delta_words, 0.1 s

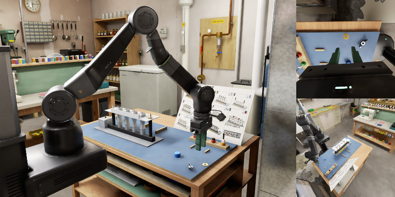R 213 433 975, -1 100 0, -62 -1 -79, 35. Base. Camera 524, 0 22 97, 100 2 0

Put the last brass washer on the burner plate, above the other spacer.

R right 16 down 17 near 17 tipaway 0
